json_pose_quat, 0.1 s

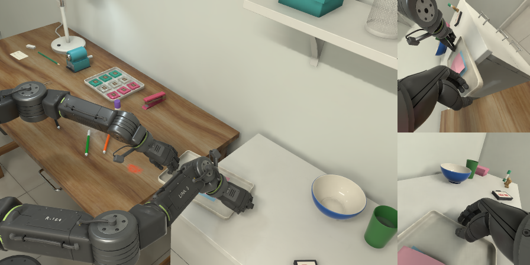R 628 -508 67, 46 10 -88, 26 -97 2, 13, tips 12 27 104, 20 52 105, 5 52 106, -8 34 54, -18 33 48. L 554 -271 73, 34 10 -94, -38 93 -4, 17, tips 12 -25 104, 18 -54 105, 4 -54 105, -10 -55 102, -23 -56 92. Camera -10 -873 919, 58 50 -64, 68 -73 6
{"right": {"position": [0.628, -0.508, 0.067], "rotation": [0.020, -0.961, -0.129, -0.243], "gripper": 0.013, "thumb": [0.012, 0.027, 0.104], "index": [0.020, 0.052, 0.105], "middle": [0.005, 0.052, 0.106], "ring": [-0.008, 0.034, 0.054], "little": [-0.018, 0.033, 0.048]}, "left": {"position": [0.554, -0.271, 0.073], "rotation": [0.177, -0.192, 0.965, 0.016], "gripper": 0.017, "thumb": [0.012, -0.025, 0.104], "index": [0.018, -0.054, 0.105], "middle": [0.004, -0.054, 0.105], "ring": [-0.010, -0.055, 0.102], "little": [-0.023, -0.056, 0.092]}}

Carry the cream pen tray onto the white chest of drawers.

{"right": {"position": [0.628, -0.511, 0.068], "rotation": [0.020, -0.961, -0.128, -0.243], "thumb": [0.012, 0.026, 0.104], "ring": [-0.008, 0.034, 0.056], "little": [-0.017, 0.033, 0.049]}, "left": {"position": [0.553, -0.270, 0.095], "gripper": 0.025, "thumb": [0.012, -0.021, 0.104], "index": [0.018, -0.058, 0.106], "middle": [0.004, -0.058, 0.105], "ring": [-0.010, -0.058, 0.102], "little": [-0.023, -0.059, 0.092]}}
